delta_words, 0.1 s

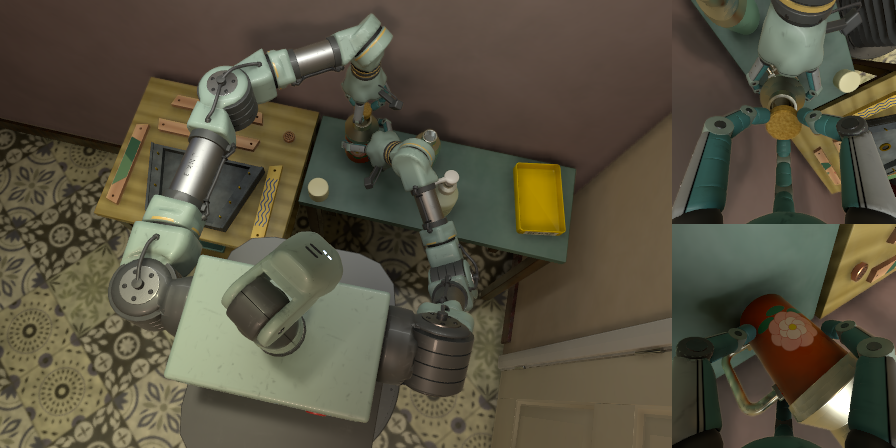R 59 1171 608, -40 72 56, -43 -69 58, 83, tips 0 -44 146, 47 28 147, -45 25 147. L 48 1020 618, 0 100 0, -25 0 -97, 35, tips 0 25 146, 22 -13 146, -22 -13 146. Base. Camera 1238, -1 95 31, 100 1 0

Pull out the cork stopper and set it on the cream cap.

R down 4 tipaway 0 open 4t500497500i502501500m498501500 L left 29 down 5 near 31 cw 1 close 15t500477489i472517483m527516483 B500500500
